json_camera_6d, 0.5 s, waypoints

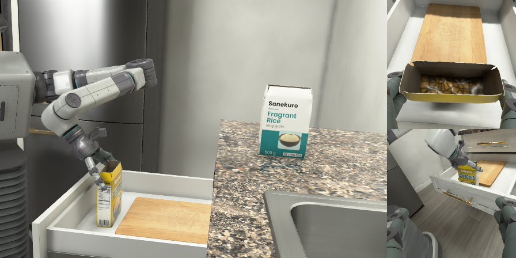R -588 46 905, 68 30 67, 56 38 -74, 126, tips 0 -75 146, 12 74 147, -12 74 147. L -252 143 1082, 62 78 14, -7 23 -97, 121, tips 0 75 145, 12 -63 147, -12 -63 147. Camera 546, 7 -97 -23
{"right": {"position": [-0.588, 0.046, 0.905], "rotation": [0.471, -0.877, -0.091, 0.558, 0.376, -0.739], "gripper": 0.126, "thumb": [0.000, -0.075, 0.146], "index": [0.012, 0.074, 0.147], "middle": [-0.012, 0.074, 0.147]}, "left": {"position": [-0.252, 0.143, 1.082], "rotation": [0.784, -0.590, -0.191, -0.066, 0.225, -0.972], "gripper": 0.121, "thumb": [0.000, 0.075, 0.145], "index": [0.012, -0.063, 0.147], "middle": [-0.012, -0.063, 0.147]}}

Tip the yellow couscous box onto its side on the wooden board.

{"right": {"position": [-0.589, 0.046, 0.905], "rotation": [0.470, -0.878, -0.090, 0.558, 0.375, -0.740], "gripper": 0.126, "thumb": [0.000, -0.075, 0.146], "index": [0.012, 0.074, 0.147], "middle": [-0.012, 0.074, 0.147]}, "left": {"position": [-0.242, 0.144, 1.080], "rotation": [0.784, -0.589, -0.198, -0.076, 0.226, -0.971], "gripper": 0.097, "thumb": [0.000, 0.058, 0.149], "index": [0.012, -0.049, 0.148], "middle": [-0.012, -0.049, 0.148]}}
